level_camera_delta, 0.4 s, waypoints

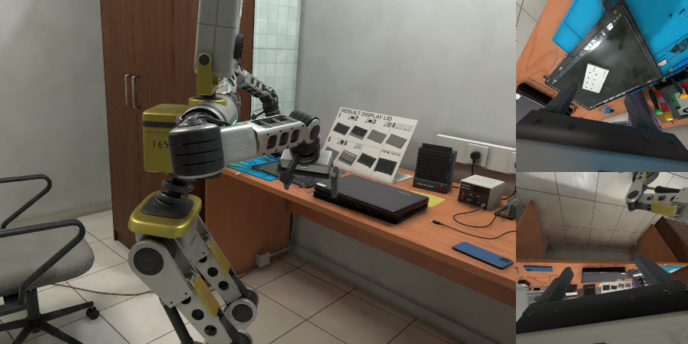R 143 343 1017, 21 82 53, -93 0 37, 110. L 115 426 1897, 31 95 -7, 19 1 98, 86. Base. Camera 1320, 1 29 96, 100 -4 0

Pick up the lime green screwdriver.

R500500500500499500500 L499500501500500500500 B522502582
